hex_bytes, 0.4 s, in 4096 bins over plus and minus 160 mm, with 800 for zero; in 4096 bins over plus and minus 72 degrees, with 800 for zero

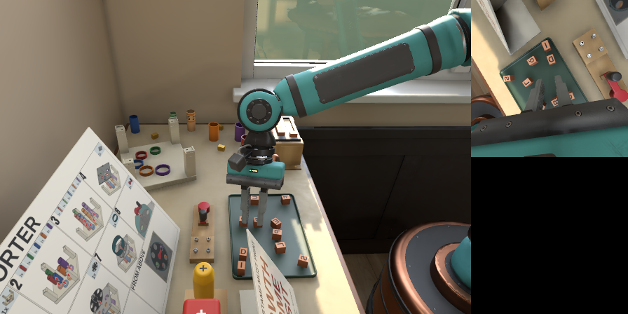R 51 499 511, -3 92 -40, -96 9 27, 22. Camera 572, 2 56 83, 100 -3 0

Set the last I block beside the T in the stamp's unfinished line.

9638559CA800841740CD3
